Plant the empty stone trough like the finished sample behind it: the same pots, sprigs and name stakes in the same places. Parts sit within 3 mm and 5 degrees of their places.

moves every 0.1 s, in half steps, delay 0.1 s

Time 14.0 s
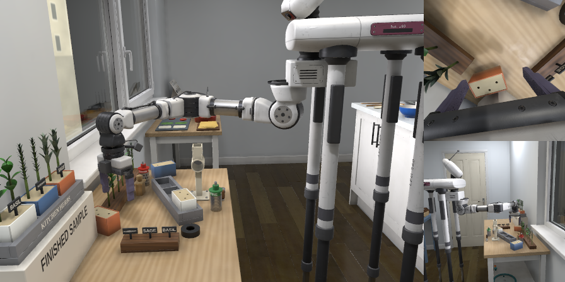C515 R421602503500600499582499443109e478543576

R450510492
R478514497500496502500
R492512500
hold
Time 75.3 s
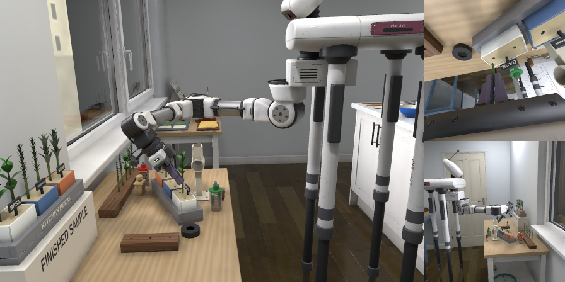C515 R474595512557582504492501600004e483547589

R502510502
Re498462496
R500500500
hold
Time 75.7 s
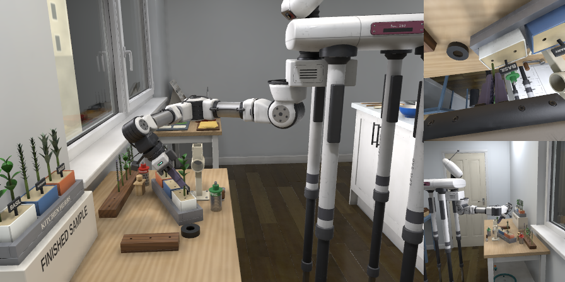C515 R474598512557582508485501599004e482548588

hold
R502506502
R504512502
R502516502
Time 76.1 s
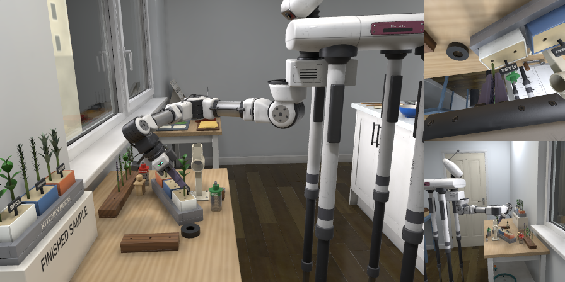C515 R475599512557582508485501599004e483548588

R500520500e498480498
R500526500e498480496
R500526500
R500524500
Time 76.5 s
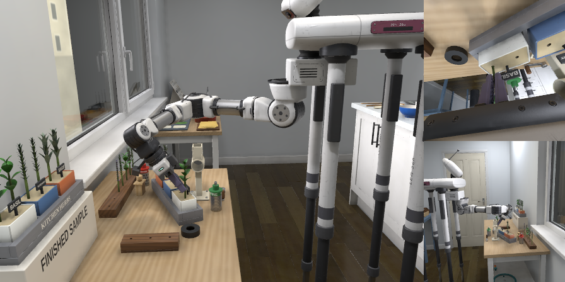C515 R475603512557582508485501599005e482546588

R498516500
R500510500
hold
R500502500500500500497
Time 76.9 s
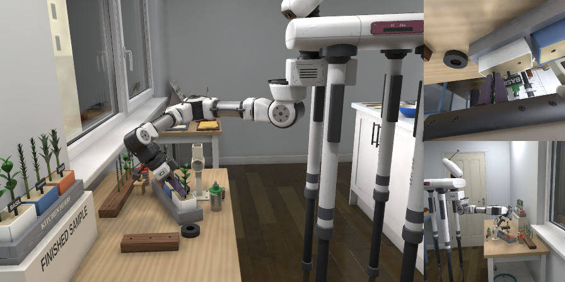C515 R475606512557582508485501599005e482548588

hold
hold
R500502500500500500507
hold
hold
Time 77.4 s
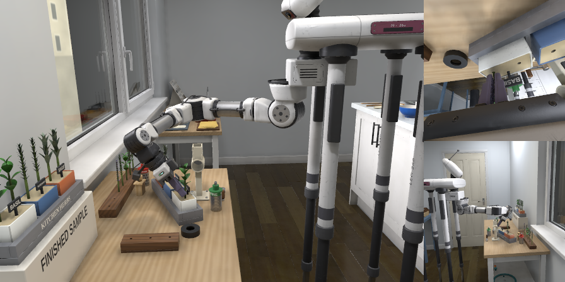C515 R475606512557582508485501599004e482548588

R500502500500500502510
R500502500500500502506
hold
hold
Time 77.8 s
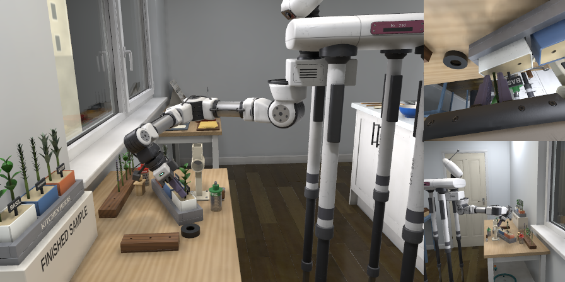C515 R475606512556582508485501599013e482548588

hold
hold
hold
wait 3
R490488498
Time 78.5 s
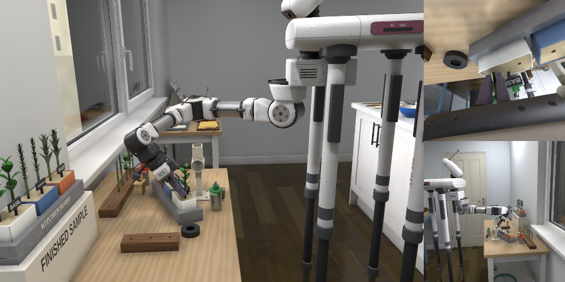C515 R475606512556582508485501599009e482548588

R480476497
R466460494
R456452496500502500511e491446476
R448456506500508500500e495442484
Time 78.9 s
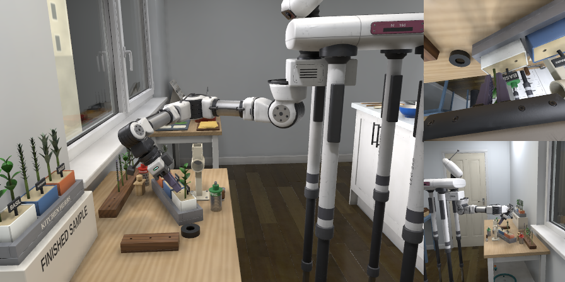C515 R470600512557582508485501599009e481546586

R447466522500518500500e504464504
R442480549500534500500e515486531
R435488571500548500500e524496551
R436494587500556500500e533500565
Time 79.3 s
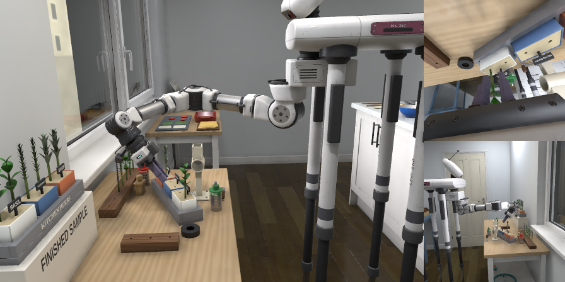C515 R458594518557582498503501600020e482538587

R442498595500556500500e539502568
R451500600500556500500e543500568
R455504602500556500500e549504568
R459504606500556500500e549506564
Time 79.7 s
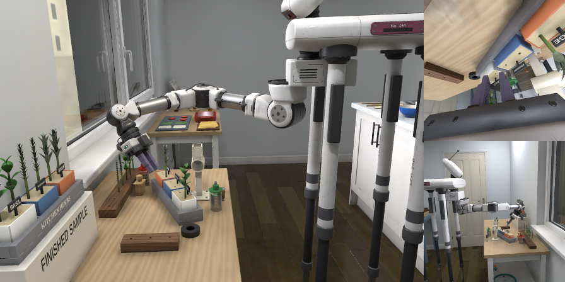C515 R446593538552582475543501590020e490538601

R463504608500554500500e551506560
R469506610500554500500e551506556
R469506612500554500500e554504552
R471508613500552500500e548504544
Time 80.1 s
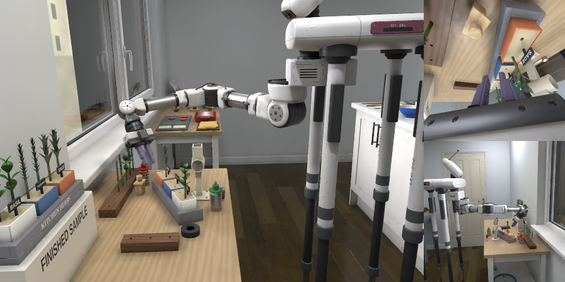C515 R439594561538582456575501566020e501539613

R473508613502552500500e550502540
R473508613502552500500e546504534
R473508615500554500500e541506530
R471510615500554500500e535510524
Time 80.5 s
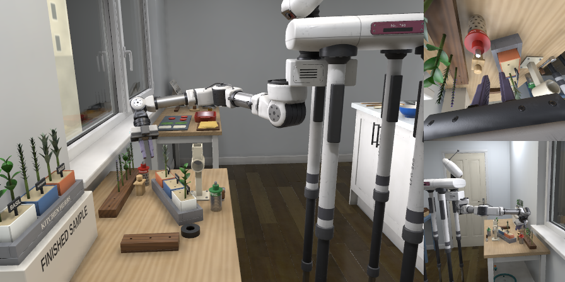C515 R433596585519582445594501533020e511540622

R469510614500556500500e531512521
R463512612500556500500e519510511
R455516608502558500500
R446520599502558500500
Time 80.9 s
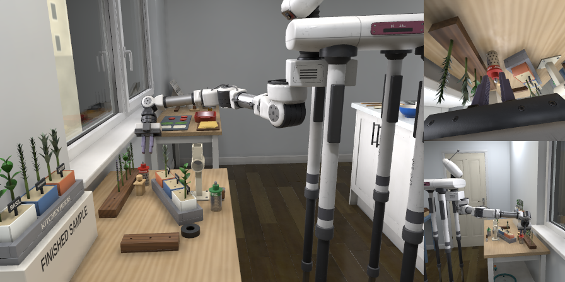C515 R426598610496581442600500493020e517542626

R440522583500556502500
R444528555500544502500
R453530524502530500500
R468530499502516500500e481510489
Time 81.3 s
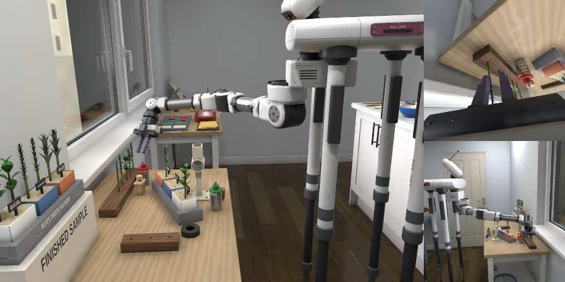C515 R415603625475581447591500458020e514547624

R481526489e488504493
R494516490e498506498
Re500504500
hold
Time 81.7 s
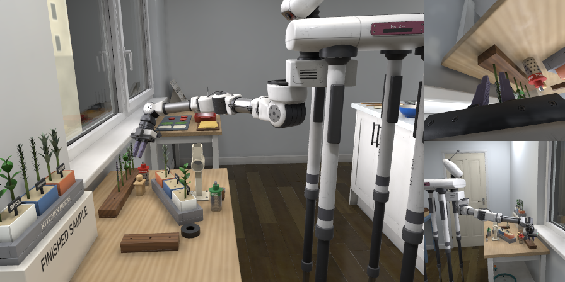C515 R411607624473581449589501454020e511549622

hold
R496514490
R491526482
R487534477
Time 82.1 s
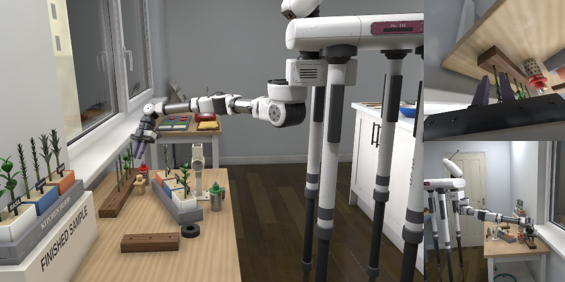C515 R411609622473581449589501454020e511550622

R489534478
R491528482
R493522486
R496512492
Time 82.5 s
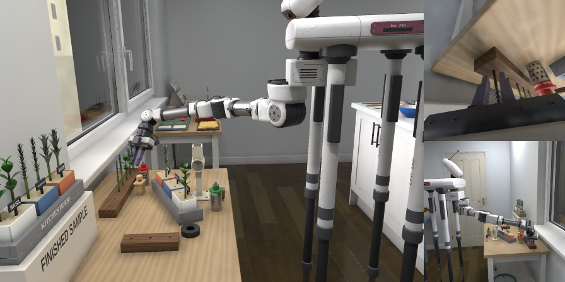C515 R408615618473582449589501454020e509553621

hold
hold
R500500500500500500486
R500500500
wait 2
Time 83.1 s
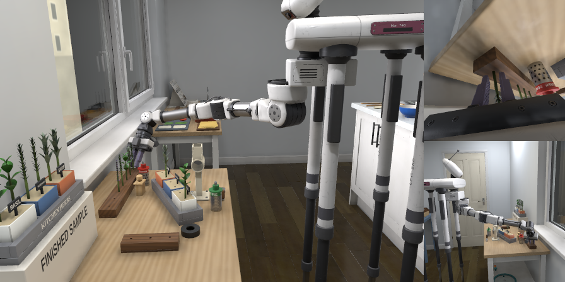C515 R408616618473581449589501454015e509554620

hold
hold
R500490500
R500478500e498480502
R500462502
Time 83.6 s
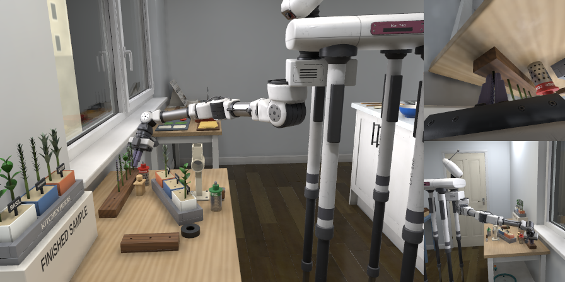C515 R408616618473581449589501454004e509554620

R502450500500498500500
R512442493500486500500
R523438483500472500500
R536438466500456500500
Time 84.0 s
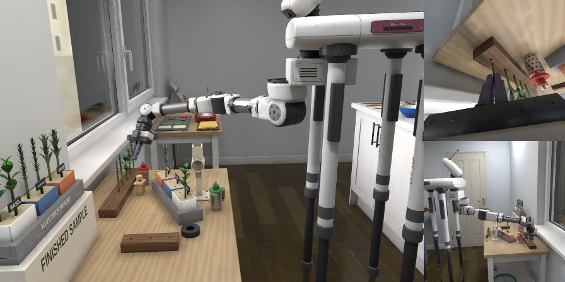C515 R409606617475581448591501458004e510548621

R546440452500442500500e488470491
R549448440500434500500e481466485
R547456434500432500500
R545464426500432498500
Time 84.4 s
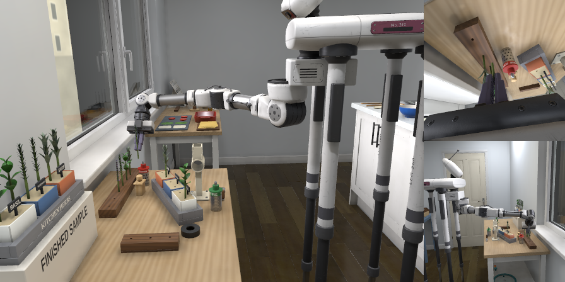C515 R418594608496582443600502495004e508542620

R540468420500432498500
R538476416500434498500e473482473
R536482412498434500500e475482473
R534488410498436500500e469484469
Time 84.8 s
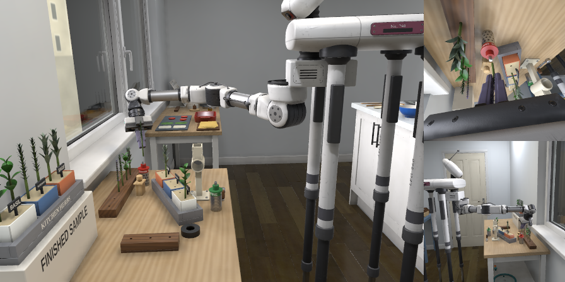C515 R426587592523582448591501542004e503538615

R534494410500436500500e468488467
R534500410500436500500e466496466
R534504412500436498500e468496461
R536508418500436498500e470484459
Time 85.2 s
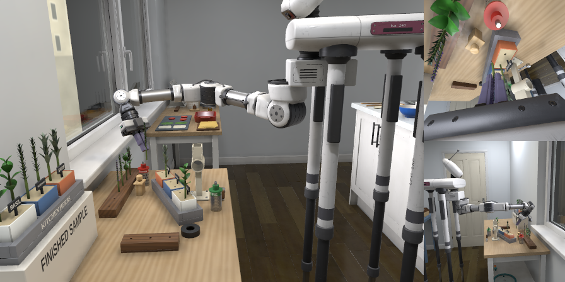C515 R434586573544582464561501579004e497535609

R541512424500436500500e474474461
R547516434500434500500e480476467
R551520444500432500500e485470469
R556522457500432500500e489474476
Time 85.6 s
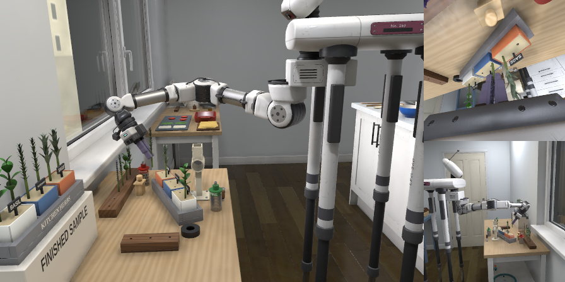C515 R442588557556582489519501598004e491532601

R559524469500434500500e495482486
R553524484500444500500e500492496
R546524492500456500500e502498502
R528522499500472500500e502502504
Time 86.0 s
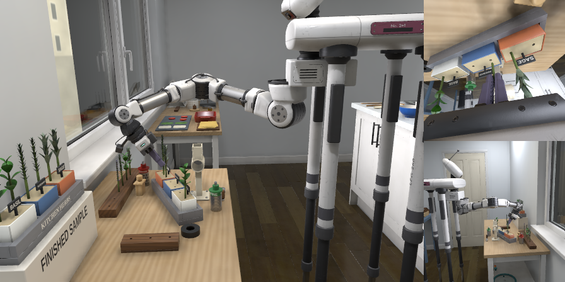C515 R454593550555582516472500596004e490527597

R514518499500486500500
R504510500
hold
hold
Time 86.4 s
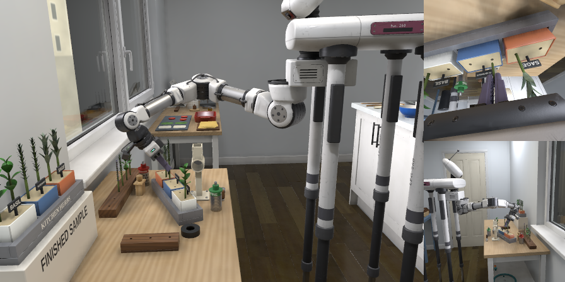C515 R458597550552582523459500591004e490528598

hold
R500506502
R502514504
R502518502
R502520500
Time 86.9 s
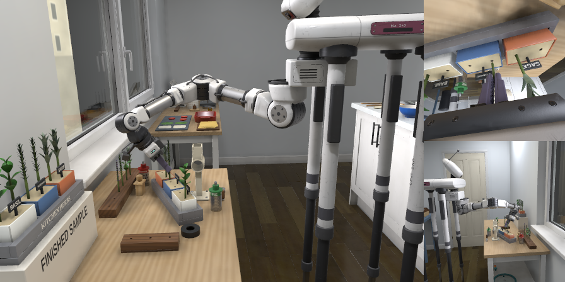C515 R458598550552582523459500591004e490529598

R500526500
R500528500
R500524500e496506496
R500516500e498504498
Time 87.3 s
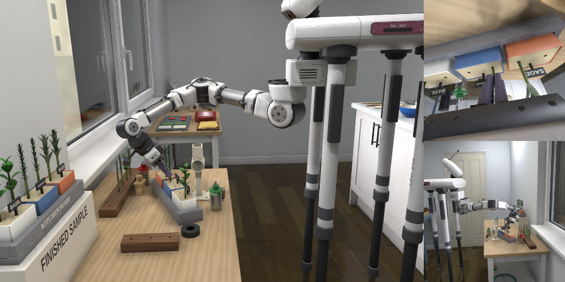C515 R458604550552582523459500591004e489532598

R500508500e500502500
hold
hold
R500500500500500500505
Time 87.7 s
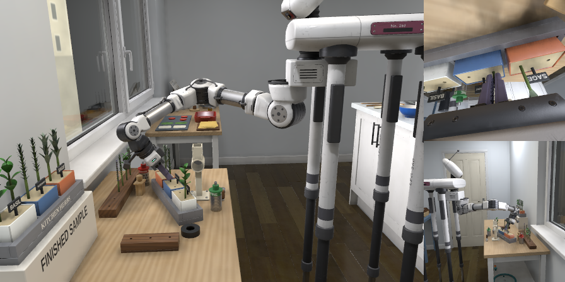C515 R458606550552582523459500591004e489533598

hold
hold
hold
hold
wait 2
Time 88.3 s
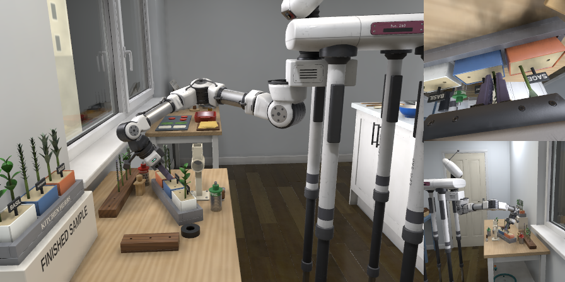C515 R458606550552582523459500591009e489533598

hold
hold
R490488496
R480476491
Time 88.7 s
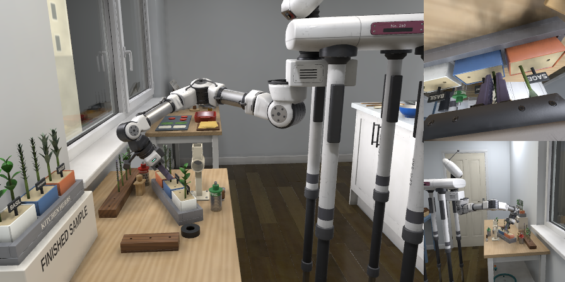C515 R458606550552582523459500591009e489533598

R467460485
R459452484500502500511e485482469
R460458492500512500500e489486476
R462470506500524500500e495490488
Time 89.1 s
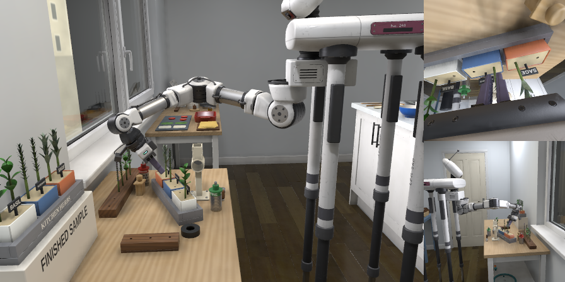C515 R451597547552582522461500592009e487530594

R463482528500542500500
R462488546500558500500
R465494562500568500500e520512537
R465498570500570500500e526508541
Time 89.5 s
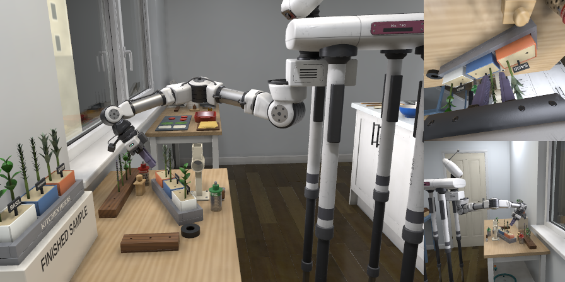C515 R443593554557582503493501600020e487531595

R469500575500570500500e528510545
R470502577500570500500e532514547
R472504581500570500500e534512546
R470506585500568500500e534514542
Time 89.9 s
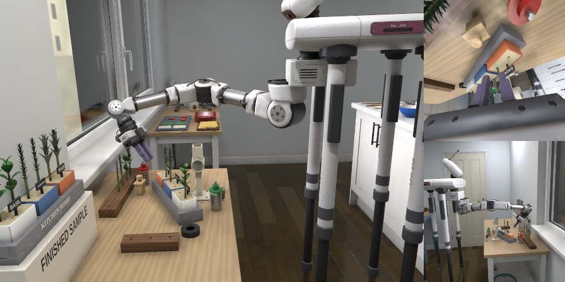C515 R437593570551582475544501590020e493533603

R470506589500568500500e536512540
R470508589500568500500e532512537
R468510588500568502500e532516537
R464512588500568502500e529516531
